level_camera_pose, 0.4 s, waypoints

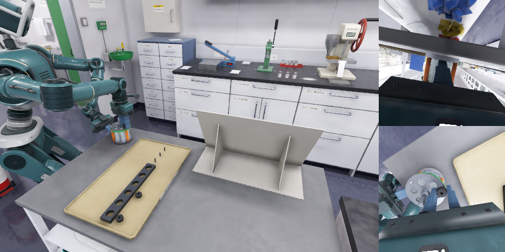R -323 493 896, 0 100 0, 82 0 -57, 24. L -402 568 945, 78 39 -50, 54 -1 84, 0. Base. Camera 592, -1 49 87, 100 2 0
R419623474500600500582500443024 L399642486578539450554499584000 B500500500

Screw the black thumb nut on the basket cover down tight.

R419623474500600500544500410014 L399645486576542451554500584000
